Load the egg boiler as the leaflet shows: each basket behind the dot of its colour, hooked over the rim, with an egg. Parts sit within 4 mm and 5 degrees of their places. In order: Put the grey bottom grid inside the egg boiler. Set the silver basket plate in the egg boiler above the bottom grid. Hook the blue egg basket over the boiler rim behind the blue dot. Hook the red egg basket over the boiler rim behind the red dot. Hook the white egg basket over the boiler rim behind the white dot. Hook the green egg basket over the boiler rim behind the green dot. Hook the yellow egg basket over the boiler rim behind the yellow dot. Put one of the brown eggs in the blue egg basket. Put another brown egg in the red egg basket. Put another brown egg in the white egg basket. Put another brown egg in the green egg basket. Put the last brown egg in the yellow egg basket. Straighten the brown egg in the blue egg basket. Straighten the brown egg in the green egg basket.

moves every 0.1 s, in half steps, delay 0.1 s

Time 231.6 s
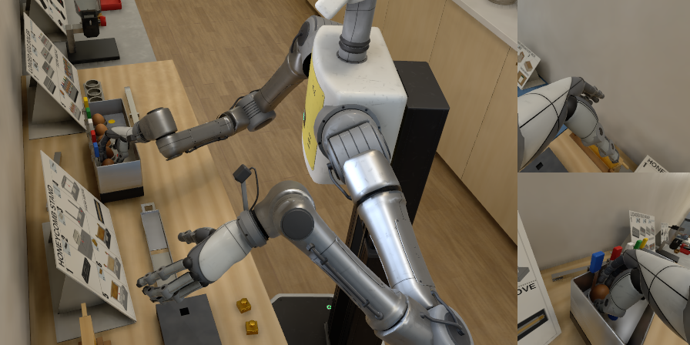C540 R405786590464591480427485567036t514524634i526575636m507578635r489546560e513764632 L471694417425556534538495592104t509510633i525388635m506387635r489387631e585711392

R508472503t500499500i500502500m500499500r500499503e492494506
R510450506500502500500t500501500r500498506e487490511
R512434514501506497500r500497507e481488507
R504432540503520492500r500499506e467484496
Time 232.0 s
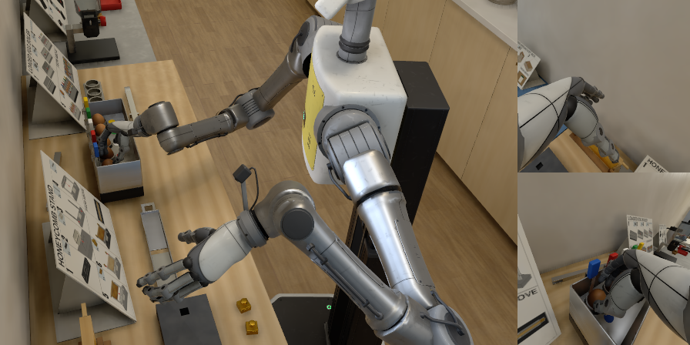C540 R407776592464592482429486569036t514524634i526577636m507577635r489543567e511763634 L471694417425556534538495592104t509510633i525388635m506387635r489387631e585711392

R490442570503536487500r500500505e454480487
R473470594504544485500r500500503e449476487
R462496612503546483500e450472493
R457512621503546483500e450470498
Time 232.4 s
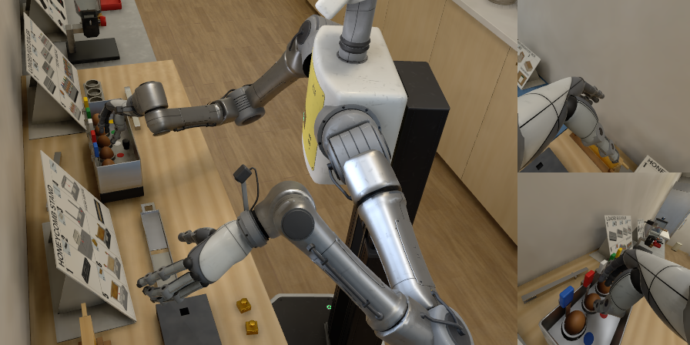C540 R402771608469595492448490585036t514524634i526577636m507577635r489543571e503758632 L471694417425556534538495592104t509510633i525388635m506387635r489387631e585711392

R457514621501546484500e450466498
R459514612500540487500e453464499
R464514595499532489500e460466500
R478522560500520496500
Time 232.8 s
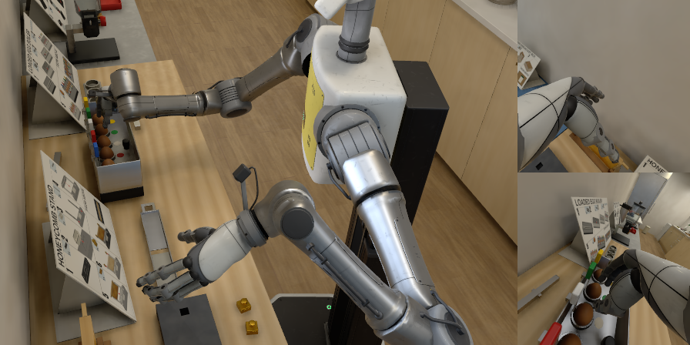C540 R393775633479598499474496596036t514525634i526577636m507577635r489543571e494752632 L471694417425556534538495592104t509510633i525388635m506387635r489387631e585711392

R488526526
R496520506502502499500
R500508504
R501502502
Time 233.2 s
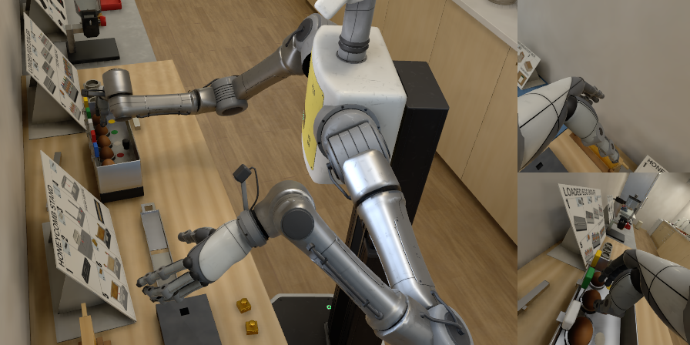C540 R392779634479598500475495597036t514525634i526577636m507577635r489543571e492751631 L471694417424556534538495592104t509510633i525388635m506387635r489387631e585711392

hold
hold
hold
R501510502
R498520501
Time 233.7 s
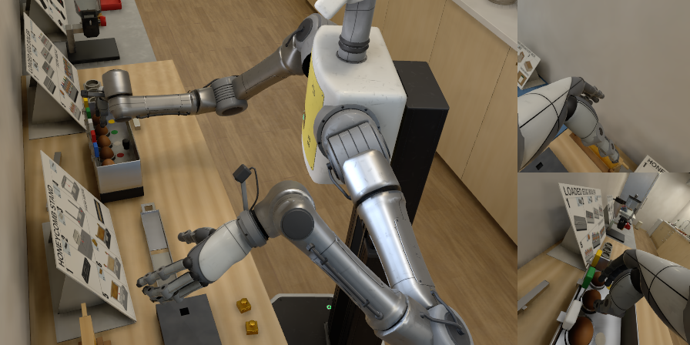C540 R392780634479598500476495597036t514525634i526577636m507577635r489543571e492751631 L471694417425556534538495592104t509510633i525388635m506387635r489387631e585711392

R496528500
R493530499
R497526499499500503500
R500518500
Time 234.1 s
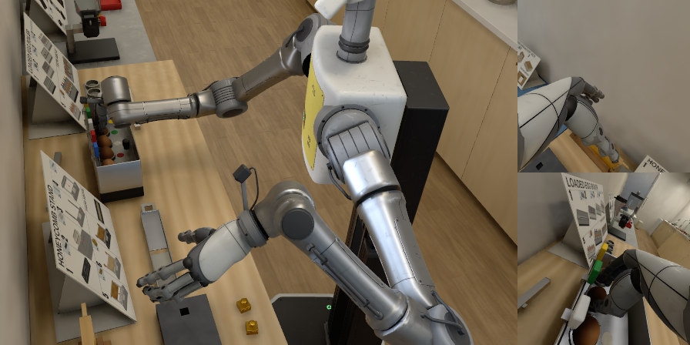C540 R390786633478598500476495597036t514525634i526577636m507577635r489543571e493752629 L471694417425556534538495592104t509510633i525388635m506387635r489387631e585711392

R503510501
R504506503
hold
R501500502
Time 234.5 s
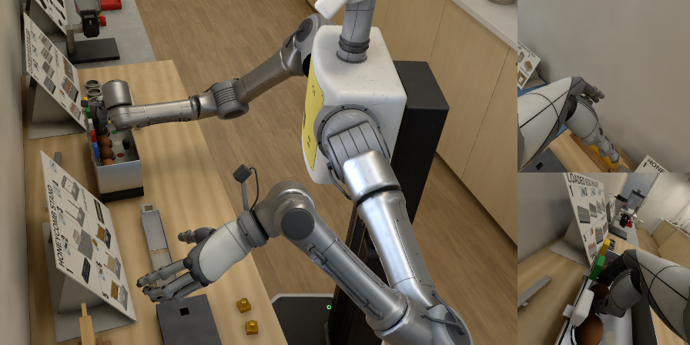C540 R390787633478598500476495597036t514524634i526577636m507577635r489543571e493753629 L471694417425556534538495592104t509510633i525388635m506387635r489387631e585711392

hold
hold
Rt500501500i500498500m500499500
Rt501504500i500495500m500495500
Rt501505500i500494500
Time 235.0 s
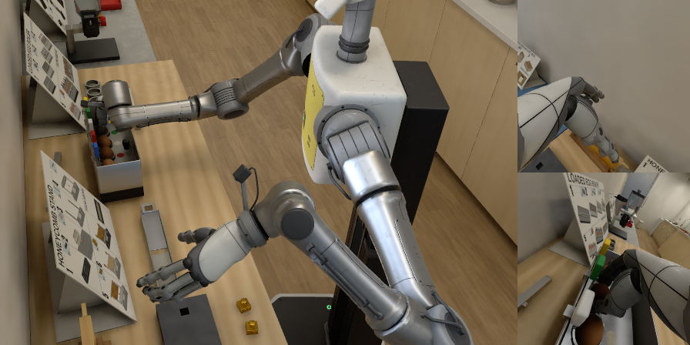C540 R390787633478598500476495597034t514525634i526575636m507575635r489543571e493753629 L471694417425556534538495592104t509510633i525388635m506387635r489387631e585711392

Rt500499500i500494500m500498500
Rt500502499i500499499
Rt501508499i500498499m500497499r500500499
Rt501514497i499496498m500495498r500500497
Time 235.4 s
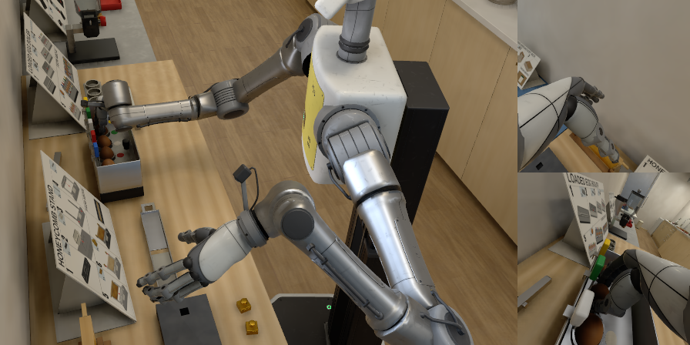C540 R390787633478598500476495597031t514525634i526572635m507574636r489543571e493753629 L471694417425556534538495592104t509510633i525388635m506387635r489387631e585711392

Rt501515497i499494499m500493498
Rt501513497r500500497
Rt501513497i499493499m500493498r500500497
R504496503t501513497r500500497
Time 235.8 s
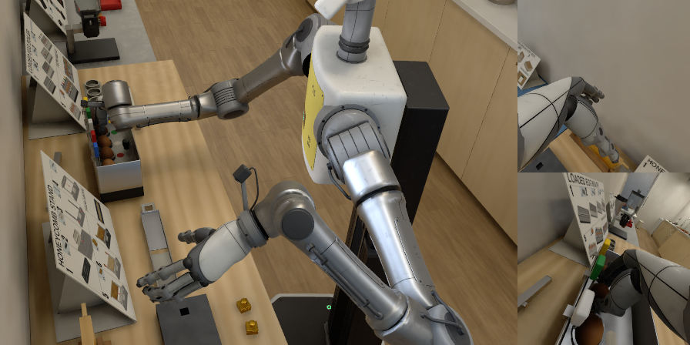C540 R390787633478598500476495597030t515527634i526572636m507574636r489543567e493753629 L471694417425556534538495592104t509510633i525388635m506387635r489387631e585711392

Rt501513497r500501497
R500494500t501513497i499494498r500501497
R499494498t501513497r500501497
R501498497t501513497
